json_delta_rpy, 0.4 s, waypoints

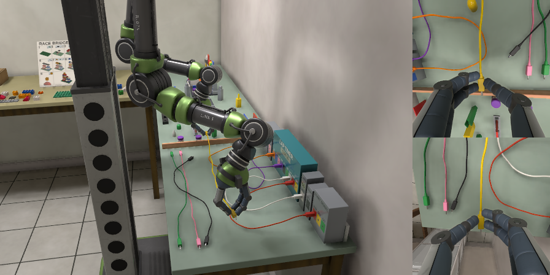R 261 -420 879, 3 3 -100, 98 22 3, 5, tips 0 -12 145, 12 9 147, -12 11 146. L 269 99 878, 19 -9 -98, -96 18 -21, 5, tips 0 12 144, 12 -11 146, -12 -10 146. Base. Camera 70 -1223 1508, 13 89 -44, 99 -16 -2

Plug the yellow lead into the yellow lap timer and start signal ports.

{"right": {"position": {"x": 38.3, "y": 30.3, "z": 38.4}, "rotation": {"roll": 1.3, "pitch": -1.5, "yaw": 17.0}, "grip": 0.00, "thumb": {"thumb_x": 0.0, "thumb_y": 7.5, "thumb_z": -2.4}, "index": {"index_x": 0.0, "index_y": -7.0, "index_z": -2.1}, "middle": {"middle_x": 0.0, "middle_y": -5.9, "middle_z": -2.0}}, "left": {"position": {"x": 38.3, "y": 12.6, "z": 38.2}, "rotation": {"roll": -0.1, "pitch": -8.1, "yaw": -9.1}, "grip": 0.00, "thumb": {"thumb_x": 0.0, "thumb_y": -6.0, "thumb_z": -2.0}, "index": {"index_x": 0.0, "index_y": 6.0, "index_z": -2.0}, "middle": {"middle_x": 0.0, "middle_y": 6.0, "middle_z": -2.0}}, "base": {"forward": -0.1, "left": -0.1, "turn_left": 0.0}}
